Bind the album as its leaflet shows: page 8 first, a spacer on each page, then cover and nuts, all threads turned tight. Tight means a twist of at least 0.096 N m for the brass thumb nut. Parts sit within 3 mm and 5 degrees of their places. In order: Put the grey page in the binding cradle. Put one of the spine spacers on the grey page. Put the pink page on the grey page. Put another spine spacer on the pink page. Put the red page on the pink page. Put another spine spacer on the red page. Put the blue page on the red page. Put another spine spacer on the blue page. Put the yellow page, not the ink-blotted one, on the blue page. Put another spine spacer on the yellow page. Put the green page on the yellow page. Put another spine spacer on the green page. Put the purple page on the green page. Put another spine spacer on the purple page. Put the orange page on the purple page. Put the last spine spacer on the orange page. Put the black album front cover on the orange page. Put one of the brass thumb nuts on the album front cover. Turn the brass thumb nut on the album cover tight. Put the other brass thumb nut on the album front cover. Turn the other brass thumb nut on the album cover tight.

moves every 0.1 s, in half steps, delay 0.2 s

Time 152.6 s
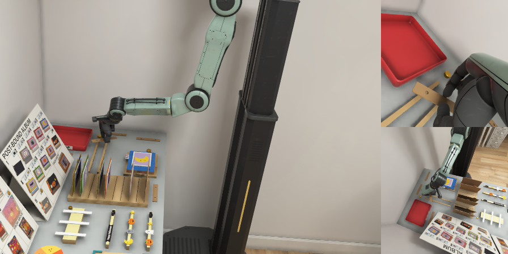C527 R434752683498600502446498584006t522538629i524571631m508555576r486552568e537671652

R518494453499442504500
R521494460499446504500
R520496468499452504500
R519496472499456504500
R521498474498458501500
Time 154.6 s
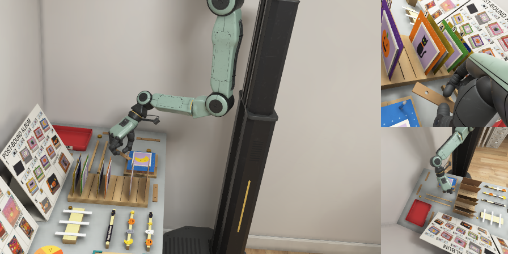C527 R460746649496600491439490422006t522538629i524571631m508555576r486552568e553671647

R564496485497442497500
R565498488497444497500
R558506490497450495500
R535522490499468496500
R517530492499486498500
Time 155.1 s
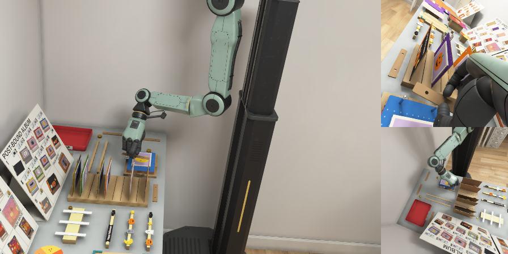C527 R476745645501599488483488402006t522538629i524571631m508555576r486552568e551671648

R505520497
R502506500500498498500
hold
hold
R500504502500502498500
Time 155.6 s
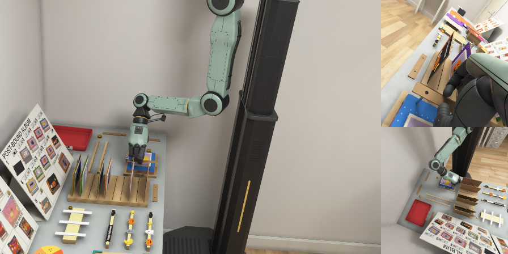C527 R480750644503599488494488401006t522538629i524571631m508555576r486552568e549671649

R497506503500504498500
R497506503500506500500t502506497
R499506504
R501508502500502500500
R500508500
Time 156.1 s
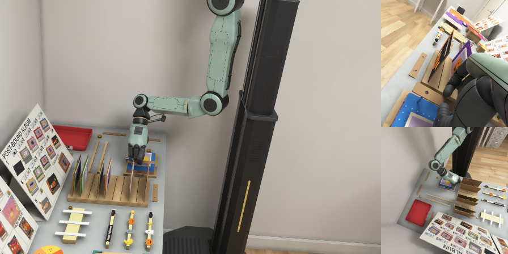C527 R479752645504599488491488401006t523538629i524571631m508555576r486552568e549671649

R500506500
R500504498500498500500
R499504496
R499502496500496500500
R499502496
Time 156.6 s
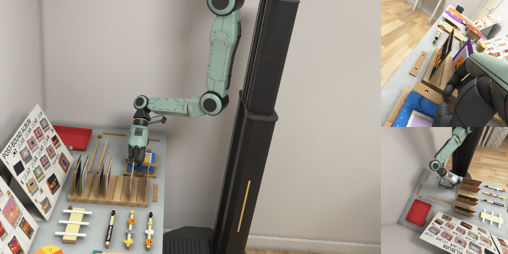C527 R479753645504599488491488401006t523538628i524571630m508555576r486552568e549671649

R501502496
R500504500
R500506502500502500500
hold
hold
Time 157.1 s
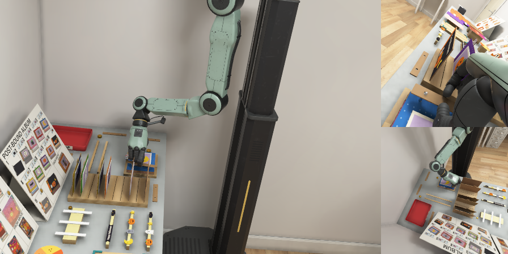C527 R479753644504599488493488401006t523538628i524572630m508555576r486552568e548671650

hold
hold
hold
R500494500502500492500
R499490498502498486500
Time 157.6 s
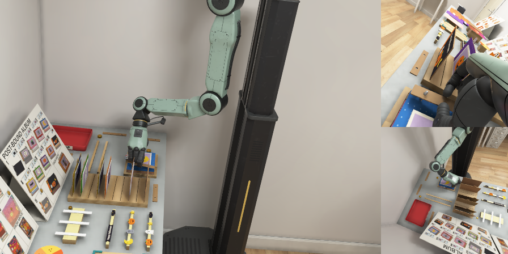C527 R479754644505599488492488401006t523538628i524572631m508555576r486552568e548671650

R499488498500498484500
R499490496500498485500
R499498498500500492500
R500508498
R500508500
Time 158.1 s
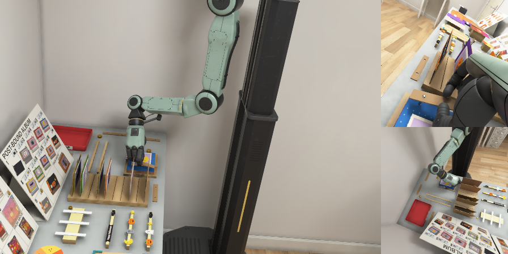C527 R480752644516598489492490401006t523538628i524572631m508555576r486552568e544671652

R500504502500502500500
R500502506500504500500
R500502506500504500500
R501502504500504500500
R499502504
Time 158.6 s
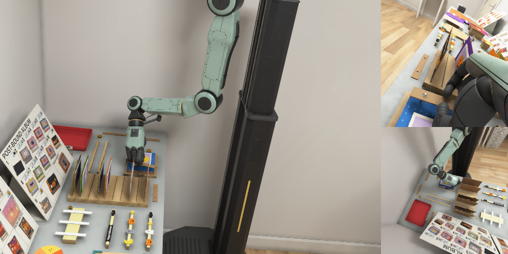C527 R480753645516598488490490401006t523538628i524572631m508555576r486552568e543671652

R500504500t500506498i501494497
R499504496500496500500
hold
hold
hold
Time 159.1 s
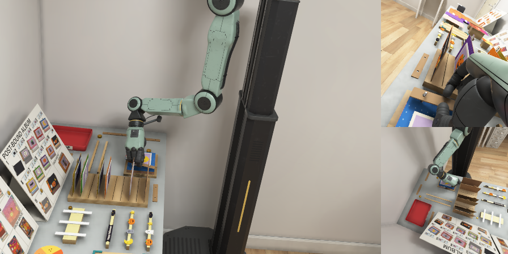C527 R479754644516598488491490401006t523538629i524572631m508555576r486552568e543671652

hold
R500496500501500496500
R500494500500500492500
R498492500501498490500
R499492498501498490500
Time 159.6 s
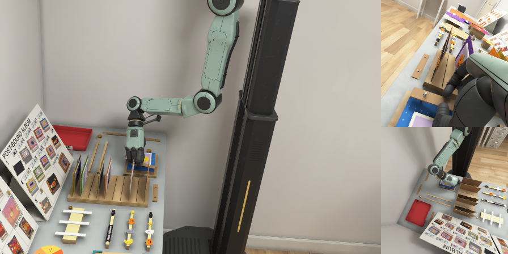C527 R480753645519598489490490401006t523538629i524572631m508555576r486552568e541671652

R499492498501498490500
R500492500499498489500
R500492500499500489500
R500492500501500490500
hold
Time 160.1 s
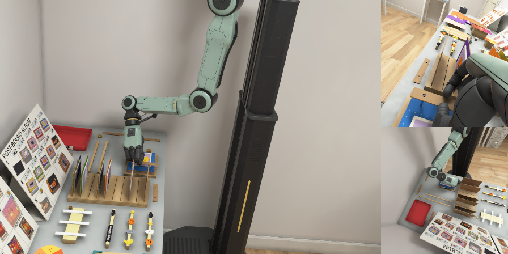C527 R480751644529595489491491401006t523538629i524572631m508555576r486552568e537671654

hold
R500500500
hold
R500498500
R500488500t499506498
R501480504
R499490529504500501500
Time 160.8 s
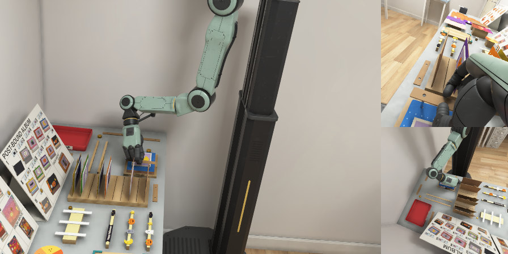C527 R480749644531594489491492401006t523538629i524572631m508555576r486552568e536671654

R498506555508502502500
R496514571511502505500
R498522574511502505500
R500532549508500502500
R499538518
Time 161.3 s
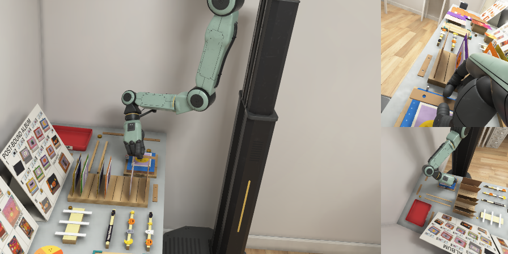C527 R479751659528596495489498401006t522538629i524572631m508555576r486552568e534671656

R500536502
R500530498
R500516500502500500500
hold
hold
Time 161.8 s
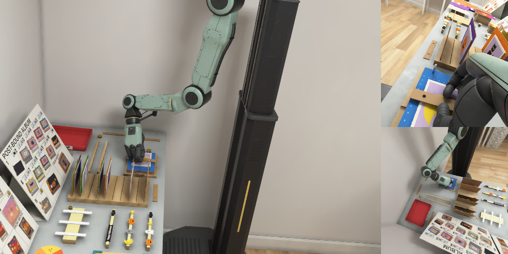C527 R479759662528596497490500401006t522538629i524572631m508555576r486552568e531670658

hold
Rt500504498i501495498
Rt500501499i500498499
Rt500499500i500501500
hold
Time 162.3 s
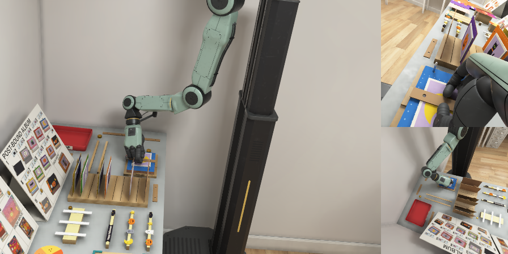C527 R479759662528596497490500401006t522538629i524571631m508555576r486552568e531670658

Rt500499500i500502500
Rt500497500i499505500m500499505r500498504
Rt500495500i499507500m500498509r500497508
Rt500497500m500498509r500497508
Rm499500507r500499506
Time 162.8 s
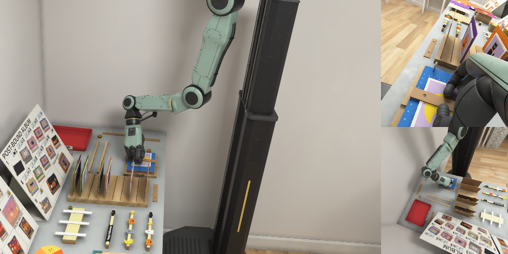C527 R479759662528596497490500401012t522534629i523578631m508553583r486549573e531670658

Rm499500505r500499504
R500498500r500500503
R500488500500498506500m500500502
R500480498501494513500r500500501
R504486499502488523500
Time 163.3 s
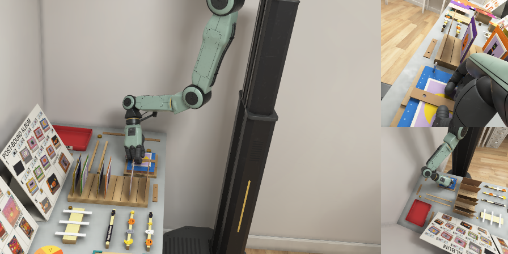C527 R479758662526597497490500400013t522533629i523580631m508552589r486549579e532670658

R507496498502484533500
R505500497500486531500
R502502499500488523500
hold
hold
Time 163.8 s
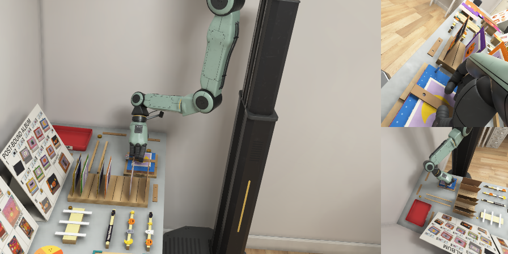C527 R479756661501600500503500400014t522533629i523580631m508553589r486548579e543671652

R500500502500500500500
hold
hold
R502506500500504500500
R502512500500506500500
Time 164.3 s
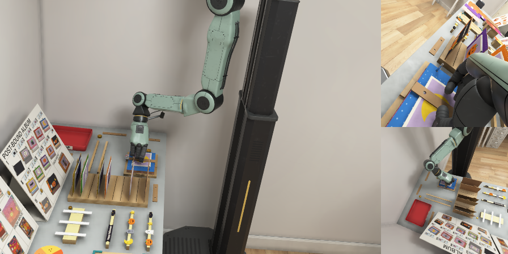C527 R479756662500600500503500400014t522533629i523580631m508553589r486548579e543671652

R500514500
R500512500
hold
hold
hold
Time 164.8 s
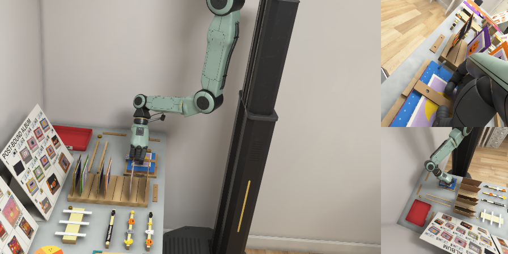C527 R479759662500600500501500400014t522533629i523580631m508553589r486548579e543671652

Rt500502500i500498500
Rt500505500i500495500
hold
Ri501495500
Ri501495500
Rt500501500i501495500
Rt500502500i500495500
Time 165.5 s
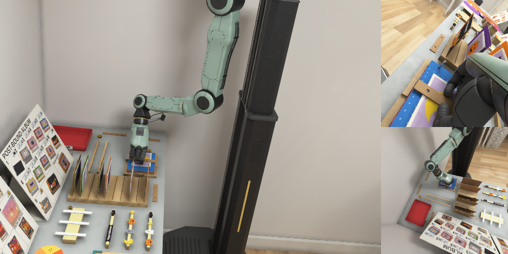C527 R479759662500600500501500400006t522538629i524574631m508553589r487548579e543671652

Rt500499499i500499499
Rt500502498i500497498m500500498r500500498
Rt501504497i501495497m500500496r500500496
Rt501505498
Rt501507498i501494498m500500496r500500496
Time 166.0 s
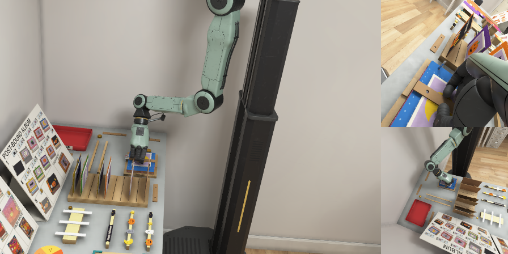C527 R479759662500600500501500400005t522537629i524571631m508553588r487548578e543671652

Rm500500496r500500497
Ri501494497m500500496r500500497
Rm500500496r500501497
hold
R500498500m500500497r500501497
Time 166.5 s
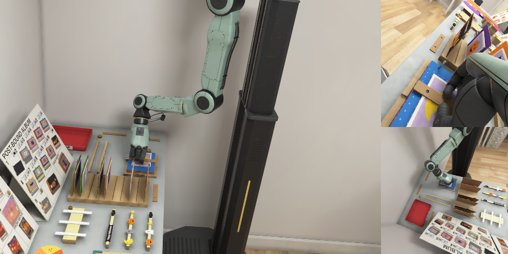C527 R479759662500600500501500400005t522537629i524571631m508553581r487549573e543671652

R499488496m500500497r500501497
R499474487496500499500
R502464469492500498500m500501498r500501498
R503460455490502498500
R503470449488500497500
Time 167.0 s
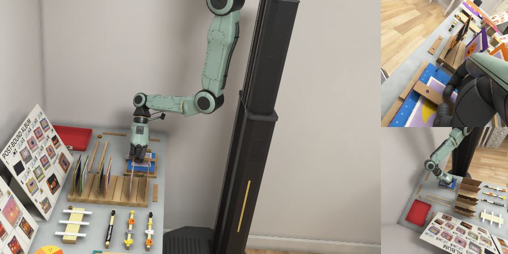C527 R479754658501600497500497400005t522537629i524571631m508553577r486550568e545671651

R501484447488500497500
R502496453490500498500
R501502465492500498500
R499502479
hold
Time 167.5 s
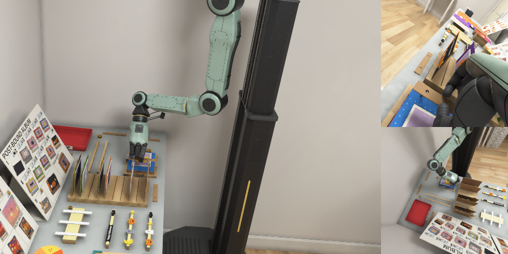C527 R480750646503599490500490401006t522537629i524571631m508554576r486551568e548671650

hold
R502500500498500500500
hold
hold
R498504500
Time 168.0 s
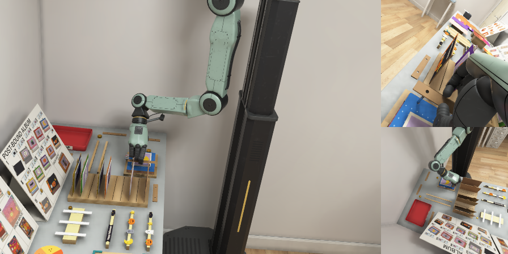C527 R480750644504599488500488401006t522537629i524571631m508554576r486551568e548671650

R499506498500498502500
R499506496500496502500
R499508496
R500508498
R500508500
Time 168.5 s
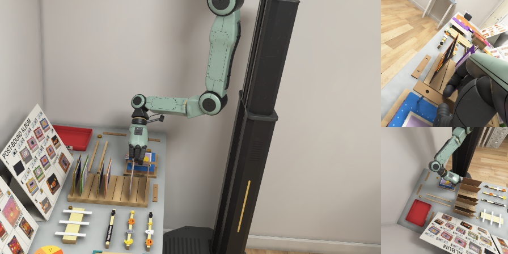C527 R479751643503599488502488401006t522537629i524571631m508554576r486551568e547671650

R500506502
R499504504
R499504506500502500500
R500506506500504500500
R500504506500504500500
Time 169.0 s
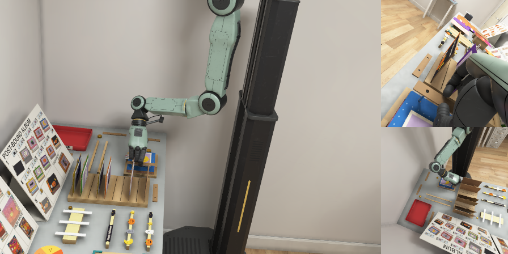C527 R479753644503599488501488401006t522538629i524571631m508554576r486551568e547671650

R501502504
R500504500
R499504498502498500500
R499502498
hold
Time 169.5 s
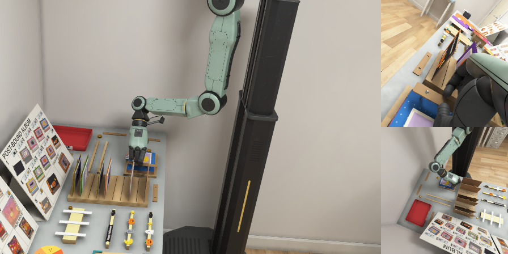C527 R479754644503599488500488401006t522538629i524571631m508554576r486551568e547671650

hold
hold
hold
R502504500
R502508500
R500510500
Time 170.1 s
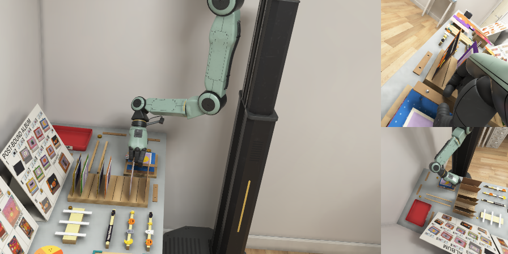C527 R480755644503599488500488401006t522538629i524571631m508554576r486551568e547671650

R500510500
R500510498
R500510500
R500508500
R500508500
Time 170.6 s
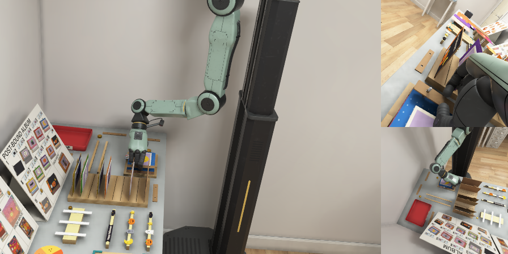C527 R480757644503599488500488401006t522538629i524571631m508554576r486551568e546671651

hold
R500502500
hold
hold
hold
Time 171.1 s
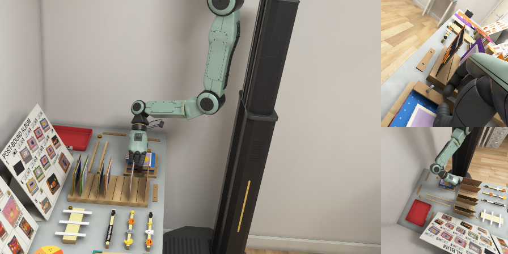C527 R480758644503599488500488401006t522538629i524571631m508554576r486551568e546671651

Rt501505497i501495498r500501500
R500502500t500502499i500498499r500501500
Rt500499500i500501500r500499500
R500498500r500499500
R500484502t500498500i500502500
R499466504t500497500i499504500m500499503r500499503
R496446507499502498500t500498500i499505500m500500507r500499506
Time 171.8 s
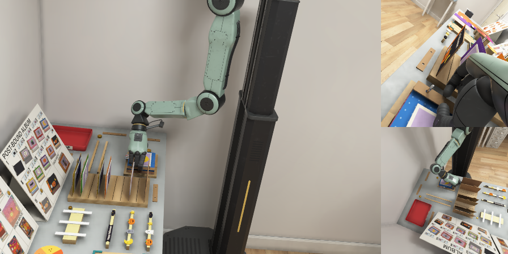C527 R480757644503599488500488401007t522537629i524572631m508554576r486551568e546671651

R485434517498508491500t500500499m500500507r500497508
R462438538497522481500t500501500i500501500m500500507r500499507
R438446557495534472500m500499506r500500506
R433454561495536470500m500499505
R441460555497532472500m500500503r500500502
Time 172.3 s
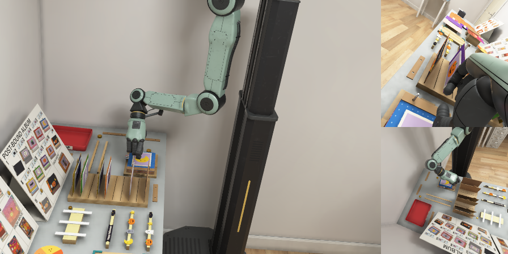C527 R474742650511598486487487402010t522536629i523577631m508553585r487548576e539671654

R457470539497524479500m500500502
R473480524499516487500
R489490512500506494500
hold
hold
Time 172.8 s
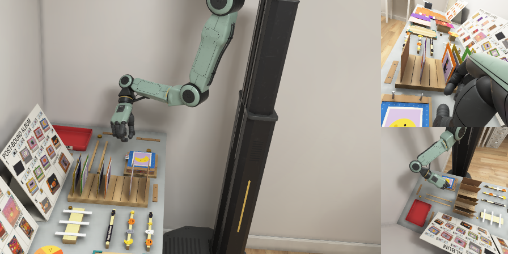C527 R462734661526594479462489408009t522536629i523577631m508552589r487548579e527669661

hold
R500500500t501497504i499505506
Rt501484515i497520516
Rt501465520i496537518
Rt498461514i498537510
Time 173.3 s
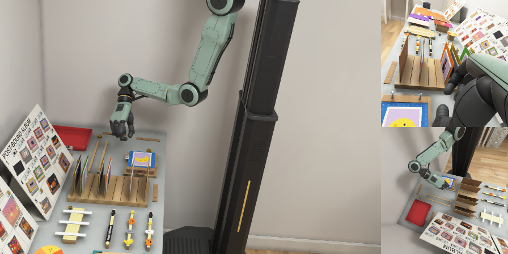C527 R462734662526594479462490408018t523531635i522584639m508552590r487548579e527669661

Rt497468503i499527500
Rt497484498i500512498
Rt498493498i500505499
hold
Rt500503501i500499501
